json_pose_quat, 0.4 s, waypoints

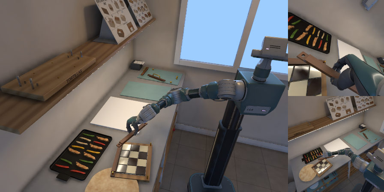R 124 -694 121, 1 0 -100, -58 -81 -1, 18, tips 15 29 124, 24 62 126, 6 63 125, -10 42 56, -22 41 51. Base. Camera 1090 -591 1009, -84 -4 -53, -6 100 3
{"arm": {"position": [0.124, -0.694, 0.121], "rotation": [0.003, -0.952, 0.307, -0.003], "gripper": 0.018, "thumb": [0.015, 0.029, 0.124], "index": [0.024, 0.062, 0.126], "middle": [0.006, 0.063, 0.125], "ring": [-0.010, 0.042, 0.056], "little": [-0.022, 0.041, 0.051]}, "base": [0.000, 0.000, 0.000]}

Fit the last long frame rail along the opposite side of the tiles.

{"arm": {"position": [0.221, -0.611, 0.095], "rotation": [0.005, -0.996, 0.082, 0.017], "gripper": 0.004, "thumb": [0.018, 0.052, 0.116], "index": [0.021, 0.048, 0.121], "middle": [0.006, 0.052, 0.120], "little": [-0.021, 0.041, 0.052]}}
